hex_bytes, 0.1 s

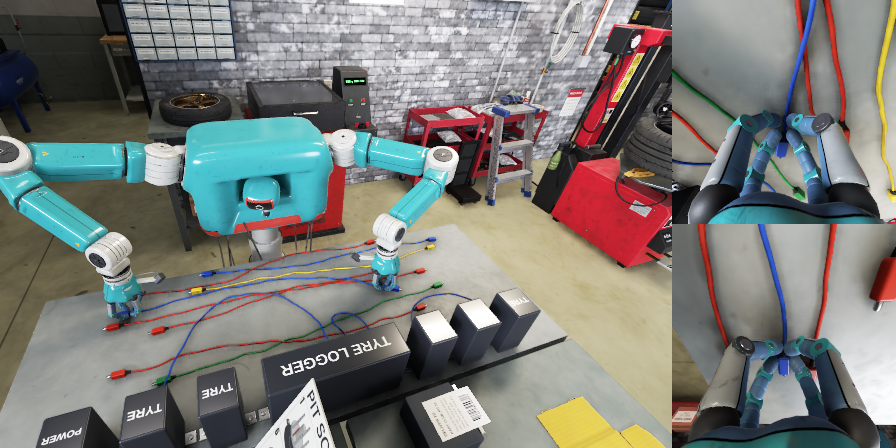R -512 757 578, -7 100 -2, -43 -5 -90, 13, tips 0 -11 120, 9 0 119, 0 15 122, -16 0 122. L 189 755 709, 6 100 -2, -64 5 77, 12, tips 0 13 123, 13 0 123, 0 -13 123, -13 0 123. Base. Camera 1591, 3 60 80, 100 -6 0

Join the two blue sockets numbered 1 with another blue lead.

800800800800800800FFF8008008008008008008008008008008008007F38018047FF80181CC658008677F586C8007F98007967FC7968007F6800800800
